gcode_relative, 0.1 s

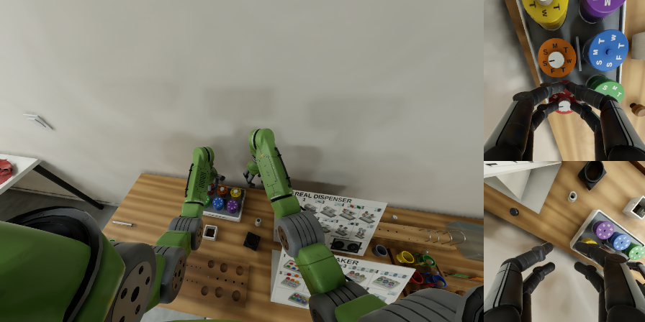R 533 12 244, 0 0 -100, -53 85 0, 32, tips 18 -24 147, 18 24 147, -18 24 147, -18 -24 146. L 536 250 111, 0 0 -100, -97 23 0, 0, tips 18 9 144, 18 -6 143, -18 -16 146, -18 17 146. Base. Camera 110 13 882, 63 10 -77, 16 -99 0

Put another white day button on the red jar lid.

T1 G91 G1 X0.0 Y0.0 Z0.0 A0.0 B0.0 C0.0 S32.9
T2 G91 G1 X0.0 Y0.0 Z0.0 A0.0 B0.0 C0.0 S2.6
T2 M100 (thumb) 0.0 3.3 1.1
T2 M100 (index) 0.0 -4.5 2.2
T2 M100 (middle) 0.0 -4.2 1.7
T2 M100 (ring) 0.0 3.3 1.9
